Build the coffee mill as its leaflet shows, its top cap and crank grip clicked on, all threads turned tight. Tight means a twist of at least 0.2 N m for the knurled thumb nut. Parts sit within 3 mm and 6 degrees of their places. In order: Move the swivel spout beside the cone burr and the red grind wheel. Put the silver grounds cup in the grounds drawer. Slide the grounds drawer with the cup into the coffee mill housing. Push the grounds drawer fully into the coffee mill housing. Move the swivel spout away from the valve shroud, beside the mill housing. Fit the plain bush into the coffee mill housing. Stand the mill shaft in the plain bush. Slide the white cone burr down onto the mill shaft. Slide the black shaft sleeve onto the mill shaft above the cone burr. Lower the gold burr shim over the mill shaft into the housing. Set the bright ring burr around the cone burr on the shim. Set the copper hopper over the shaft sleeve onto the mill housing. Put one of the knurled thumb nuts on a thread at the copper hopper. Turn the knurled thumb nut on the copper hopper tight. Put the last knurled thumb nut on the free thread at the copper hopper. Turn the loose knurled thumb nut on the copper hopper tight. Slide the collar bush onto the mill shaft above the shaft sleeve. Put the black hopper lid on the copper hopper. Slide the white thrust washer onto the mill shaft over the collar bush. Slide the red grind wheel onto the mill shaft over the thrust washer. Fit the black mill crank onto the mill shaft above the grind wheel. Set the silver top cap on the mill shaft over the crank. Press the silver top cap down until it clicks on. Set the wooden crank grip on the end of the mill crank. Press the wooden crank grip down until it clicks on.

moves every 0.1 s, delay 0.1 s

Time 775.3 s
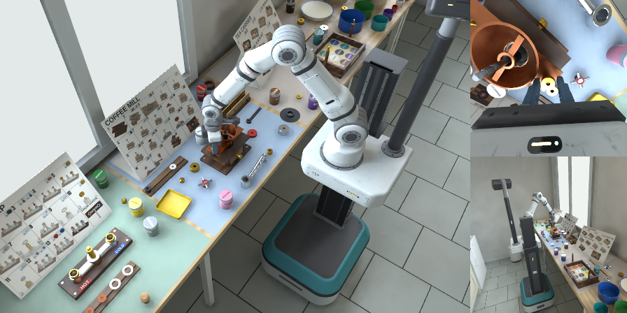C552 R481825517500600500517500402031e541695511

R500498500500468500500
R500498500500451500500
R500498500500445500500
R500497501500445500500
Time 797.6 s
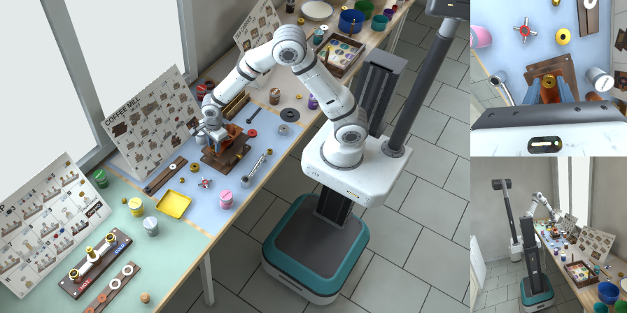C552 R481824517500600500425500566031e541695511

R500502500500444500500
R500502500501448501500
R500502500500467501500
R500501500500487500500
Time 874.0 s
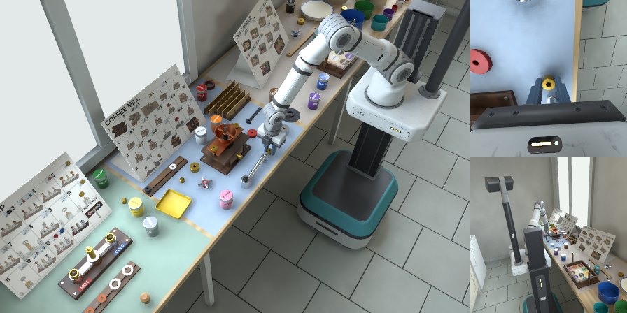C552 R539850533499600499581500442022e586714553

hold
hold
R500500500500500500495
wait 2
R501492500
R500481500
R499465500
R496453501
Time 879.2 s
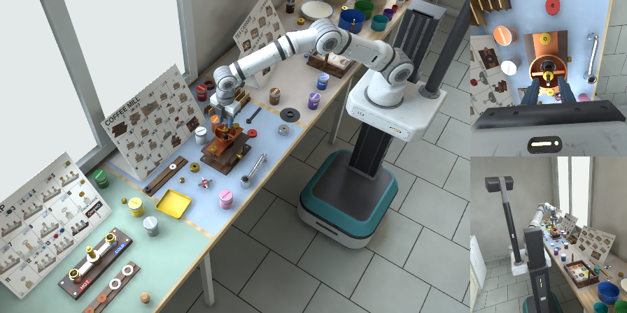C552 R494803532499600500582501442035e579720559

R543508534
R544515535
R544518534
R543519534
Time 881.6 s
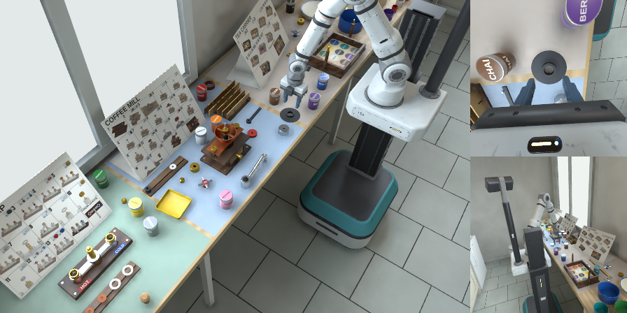C552 R565837590500600500581500442052e600694588

R501531500
R500525500
R500518500
R500512500
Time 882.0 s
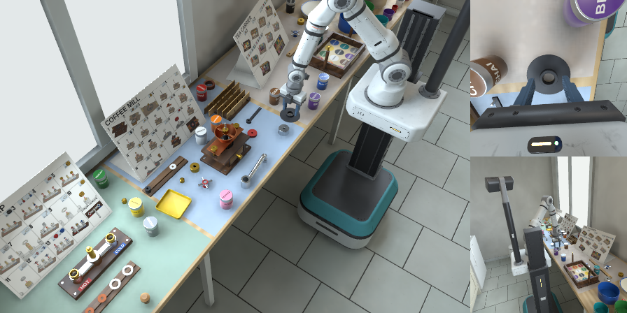C552 R565849590500600500581500442052e591702589

R500506500
hold
hold
R500499500500500501495
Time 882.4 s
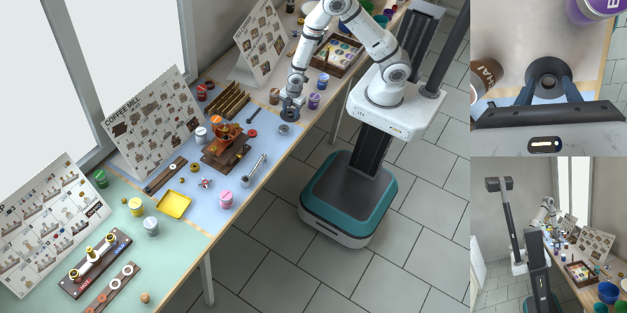C552 R565851590500600500581500442052e590703589

hold
R500500500
R500500500500500499495
hold
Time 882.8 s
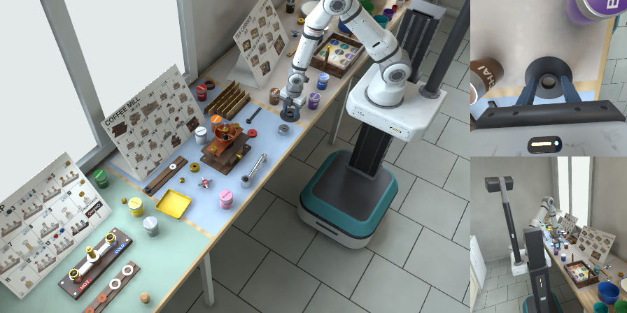C552 R565851590499600500581501442043e590703589

R500500500500500500495
hold
R500500500500500500495
hold
R500500500500500500495
hold
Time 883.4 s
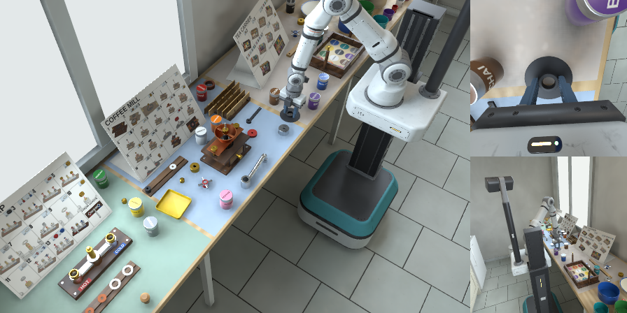C552 R565851590500600500581500442037e590703589

hold
R500491500
R500480500
R499464500
R497452501
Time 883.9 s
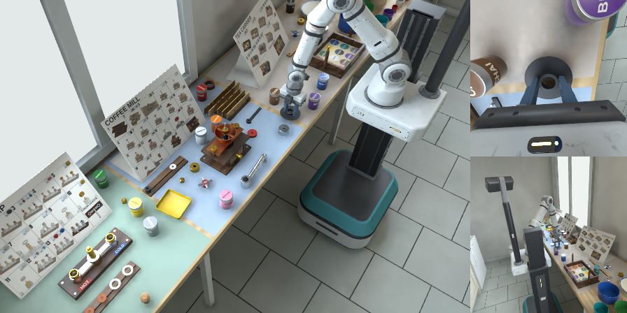C552 R565846590499600500581501442037e593700589

R491445501
R485445502
R477447503
R471450504
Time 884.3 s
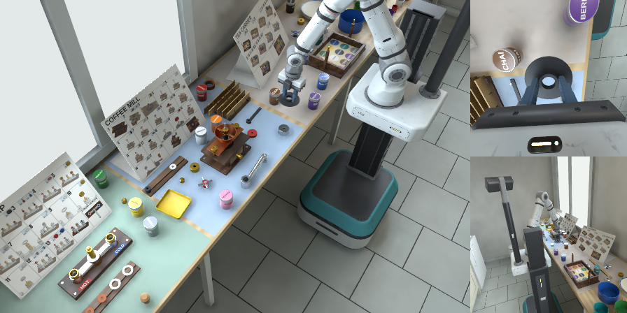C552 R561824591499600500581501442037e609688588

R467453504
R465455504
R464456504
R466458504
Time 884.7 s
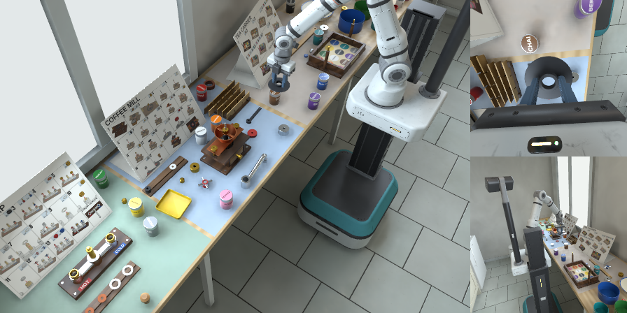C552 R545802592500600500581500442037e616684587

R473468503
R482479501
R492490500
R497496500
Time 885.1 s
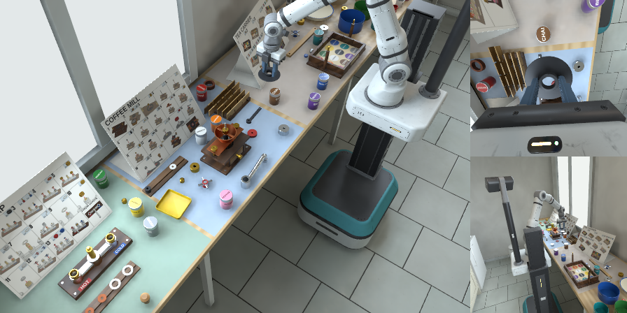C552 R537792593500600500581500442037e615685587

hold
hold
hold
B504500500
B510500500
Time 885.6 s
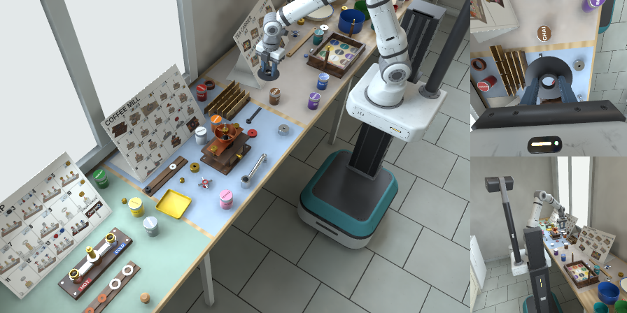C552 R537792593500600500581501442037e615685587

B518500500
B525500500
B533500500
B539500500
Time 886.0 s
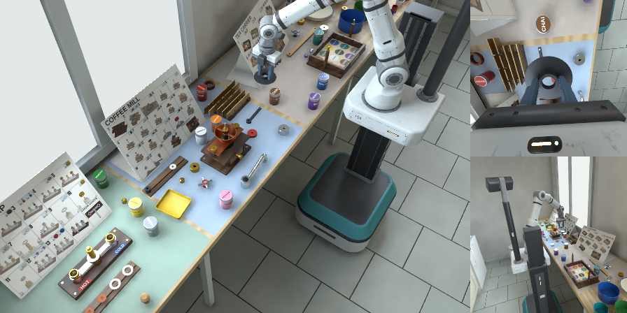C552 R531792585499600500581501442037e609685579

B544500500
B548500499
B551500499
B553500499
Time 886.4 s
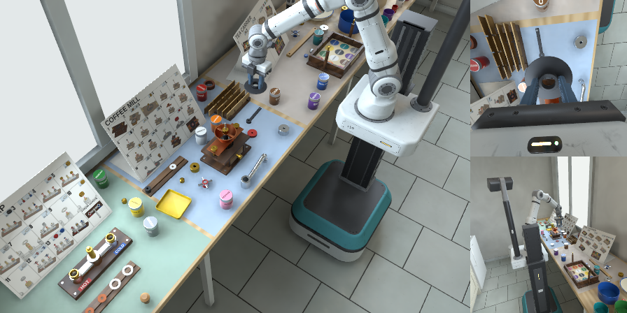C552 R520792569500600500581501442037e598685563

B554500499
B554500499
B552500499
B549500499
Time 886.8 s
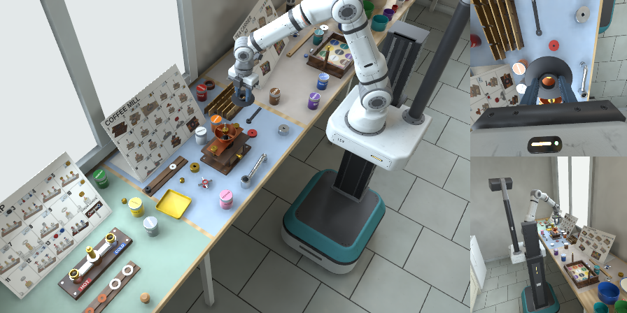C552 R508792553500600500581501442037e588685550

B545500499
B540500498
B534500498
B527500498
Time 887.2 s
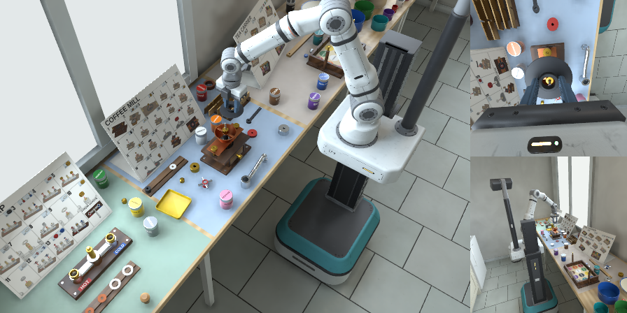C552 R497792537500600500581501442037e575685532

B520500498
B512500498
hold
hold
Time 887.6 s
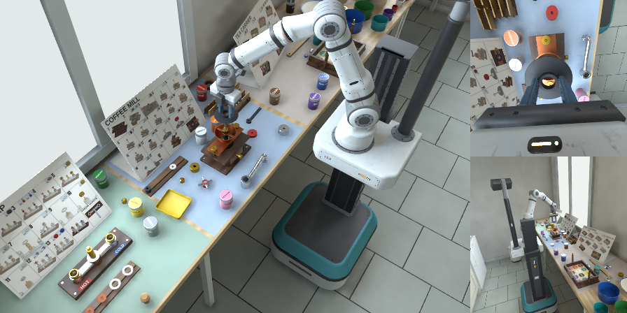C552 R493792533500600500581501442037e572685527

hold
hold
R499507498 B500500500
R498515497
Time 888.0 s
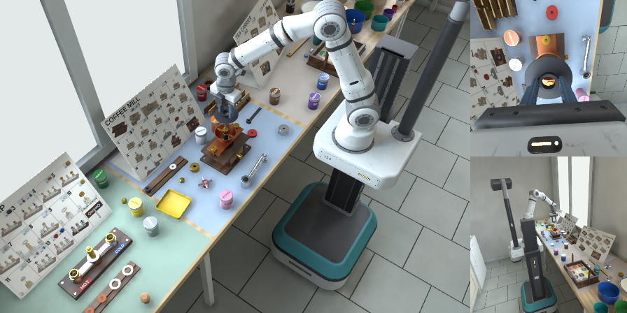C552 R493792533499600500581501442037e572685527

R498528497500499500500
R498536498
R499532499
R500522500
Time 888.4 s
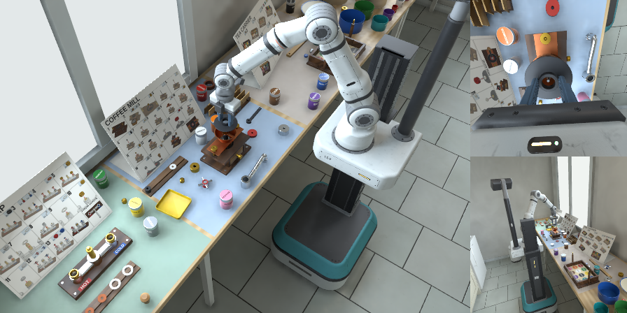C552 R493804532500600500582500442037e566688527

R501510500
R501503500
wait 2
R498500500
R497501500
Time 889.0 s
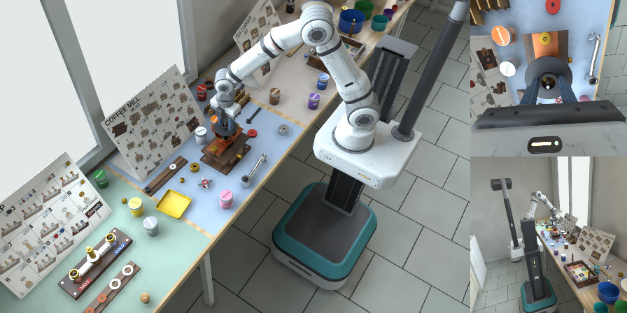C552 R493808532499600500582501442037e563690528

R498503499500500499500
R500505499
R500506500
R500506500
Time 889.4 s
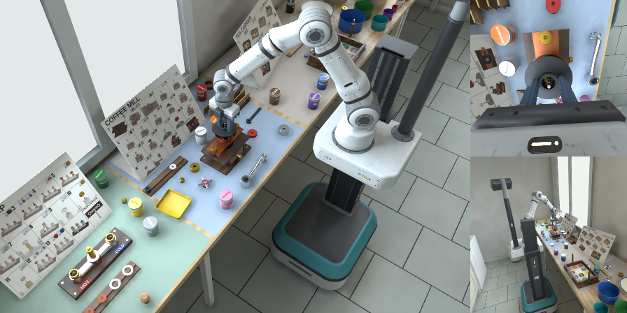C552 R492810532500600500582500442037e562691528

R500506500
R501505500
hold
hold
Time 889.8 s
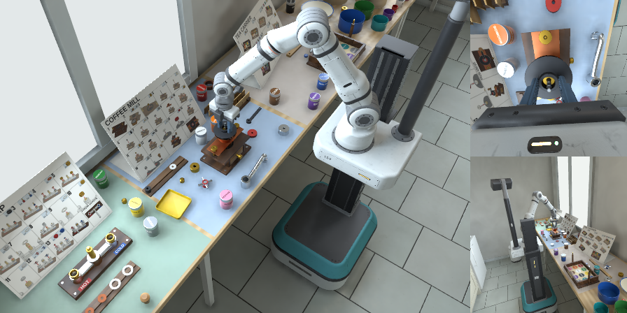C552 R492812532500600500582500442037e560692528

hold
R500502500
R500505500
R500507500
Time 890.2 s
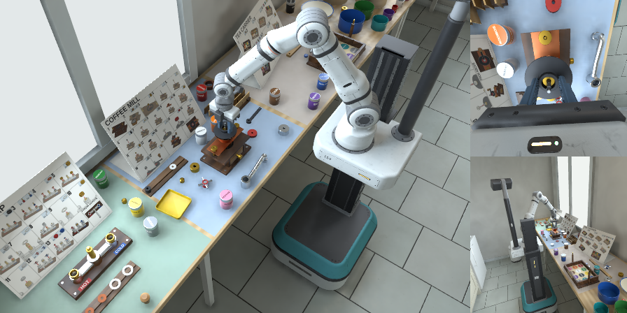C552 R492813532500600500582500442037e560692528

R500506500
hold
hold
hold
